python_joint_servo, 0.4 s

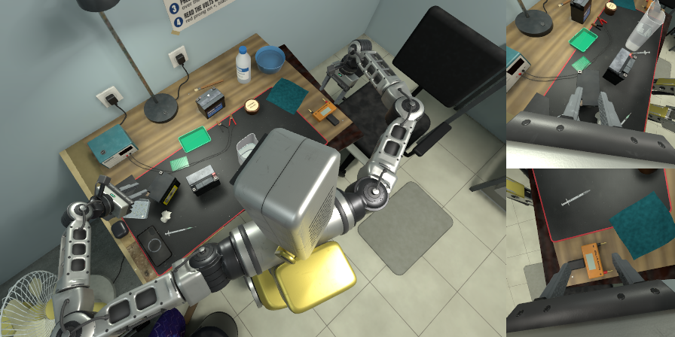R joints 92 59 -98 57 -68 91 -107, 490 -435 150, -8 30 -95, 97 25 0, 76. L joints 42 100 -52 104 -44 58 -70, 388 389 190, 34 -58 -74, -87 -50 0, 30. Torso joints 360. Base. Camera 26 120 1019, 31 -14 -94, -40 -92 0
right.servo_j([1.611, 1.028, -1.708, 0.992, -1.191, 1.592, -1.870])
right.gripper.move(0.076)
left.servo_j([0.729, 1.750, -0.912, 1.808, -0.776, 1.009, -1.226])
left.gripper.move(0.030)
torso.move(0.360)
base.move(0.000, 0.000, 0.000)

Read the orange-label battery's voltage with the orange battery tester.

right.servo_j([1.464, 0.924, -1.708, 0.675, -1.190, 1.530, -2.118])
